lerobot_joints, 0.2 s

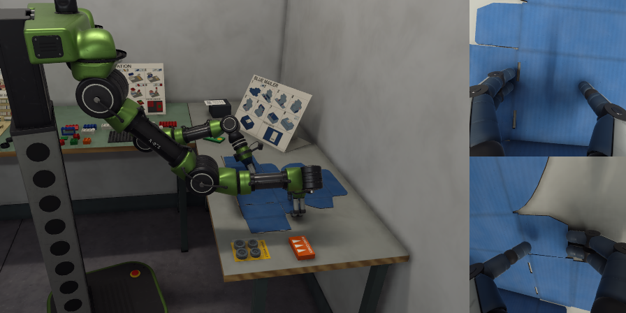R joints 22 40 55 55 -99 89, 679 -327 810, 7 25 -97, -24 -94 -26, 47, tips 0 -32 130, 12 33 131, -12 33 131. L joints -24 26 80 34 -77 93, 647 -87 821, 42 -7 -90, -23 -97 -3, 99, tips 0 57 145, 12 -57 147, -12 -61 145. Torso joints 540. Base. Camera -27 -1274 1613, 39 80 -46, 91 -42 4
{"right_j1.pos": 21.7, "right_j2.pos": 39.7, "right_j3.pos": 55.0, "right_j4.pos": 55.0, "right_j5.pos": -98.8, "right_j6.pos": 89.4, "right_grip.pos": 37, "right_thumb_x.pos": 0.0, "right_thumb_y.pos": -31.5, "right_thumb_z.pos": 129.5, "right_index_x.pos": 11.5, "right_index_y.pos": 32.6, "right_index_z.pos": 131.1, "right_middle_x.pos": -11.5, "right_middle_y.pos": 32.8, "right_middle_z.pos": 131.1, "left_j1.pos": -24.3, "left_j2.pos": 26.3, "left_j3.pos": 80.2, "left_j4.pos": 34.1, "left_j5.pos": -77.4, "left_j6.pos": 92.9, "left_grip.pos": 78, "left_thumb_x.pos": 0.0, "left_thumb_y.pos": 57.1, "left_thumb_z.pos": 145.4, "left_index_x.pos": 11.5, "left_index_y.pos": -56.7, "left_index_z.pos": 147.0, "left_middle_x.pos": -11.5, "left_middle_y.pos": -61.0, "left_middle_z.pos": 144.8, "t1.pos": 539.7, "forward.pos": 0.0, "left.pos": 0.0, "turn_left.pos": 0.0}

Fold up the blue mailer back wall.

{"right_j1.pos": 21.3, "right_j2.pos": 40.1, "right_j3.pos": 55.3, "right_j4.pos": 55.3, "right_j5.pos": -99.1, "right_j6.pos": 90.2, "right_grip.pos": 25, "right_thumb_x.pos": 0.0, "right_thumb_y.pos": -31.2, "right_thumb_z.pos": 129.3, "right_index_x.pos": 11.5, "right_index_y.pos": 25.6, "right_index_z.pos": 129.1, "right_middle_x.pos": -11.5, "right_middle_y.pos": 25.8, "right_middle_z.pos": 129.1, "left_j1.pos": -24.6, "left_j2.pos": 26.4, "left_j3.pos": 77.1, "left_j4.pos": 33.3, "left_j5.pos": -76.2, "left_j6.pos": 91.5, "left_grip.pos": 78, "left_thumb_x.pos": 0.0, "left_thumb_y.pos": 58.2, "left_thumb_z.pos": 146.0, "left_index_x.pos": 11.5, "left_index_y.pos": -57.1, "left_index_z.pos": 147.0, "left_middle_x.pos": -11.5, "left_middle_y.pos": -56.7, "left_middle_z.pos": 147.3, "t1.pos": 538.3, "forward.pos": 0.0, "left.pos": 0.1, "turn_left.pos": 0.0}
